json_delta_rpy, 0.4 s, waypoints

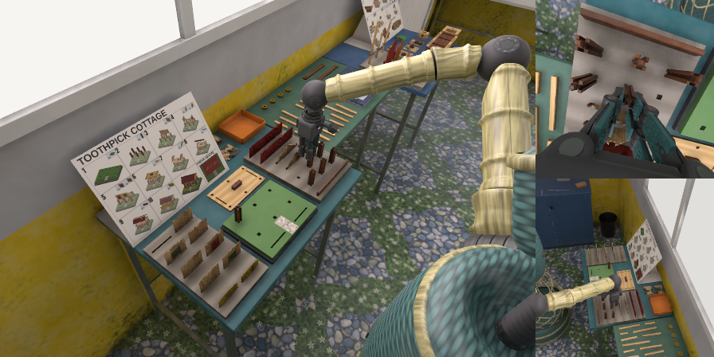R 684 -405 82, -1 -1 -100, -9 100 -1, 15. Camera 193 370 890, 45 -52 -72, -74 -68 3

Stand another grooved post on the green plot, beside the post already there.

{"arm": {"position": {"x": 2.4, "y": 42.5, "z": 34.6}, "grip": 0.00}}
